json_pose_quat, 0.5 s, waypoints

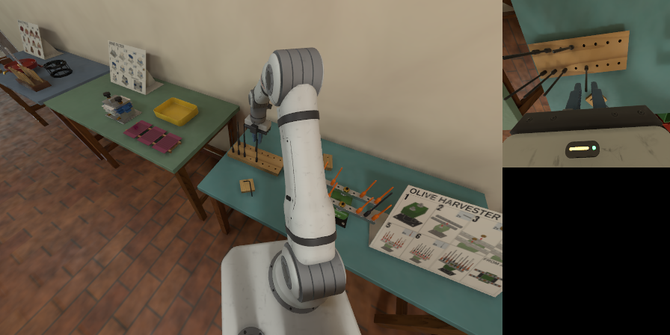R 649 33 188, 1 0 -100, -60 -80 -1, 18. Base. Camera -1 141 808, 61 -7 -79, -12 -99 0
{"arm": {"position": [0.649, 0.033, 0.188], "rotation": [0.001, -0.949, 0.314, -0.005], "gripper": 0.018}, "base": [0.000, 0.000, 0.000]}

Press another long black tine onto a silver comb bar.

{"arm": {"position": [0.648, 0.033, 0.183], "rotation": [-0.004, -0.949, 0.314, -0.003], "gripper": 0.000}}
